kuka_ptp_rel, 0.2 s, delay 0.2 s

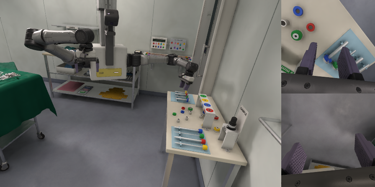R joints 128 38 -104 98 -59 96 -122, 485 -182 1184, 0 0 -100, 0 -100 0, 94. L joints 100 96 -95 103 103 -92 -75, 364 559 969, 2 -23 -97, -99 -12 1, 42. Torso joints 258. Base. Camera 1377 -204 1464, -84 33 -43, 33 94 7

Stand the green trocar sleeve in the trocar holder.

R: PTP_REL {A1 -0.03, A2 0.03, A3 -0.01, A4 0.08, A5 -0.03, A6 -0.05, A7 0.03}
L: PTP_REL {A1 1.35, A2 0.60, A3 -4.38, A4 -5.95, A5 0.60, A6 -1.25, A7 -14.28}
